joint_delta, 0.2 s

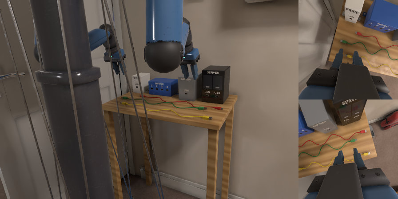R joints -16 -21 129 -9 -86 22, 381 -168 172, 40 -5 -91, -12 -99 0, 33. L joints 0 -22 130 -2 -84 6, 382 226 172, 41 5 -91, 11 -99 0, 33. Torso joints 801. Base. Camera -493 -494 369, 80 51 -31, 52 -85 -6

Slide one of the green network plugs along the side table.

R474523456445490650500 L455516462430505670500 B500500500
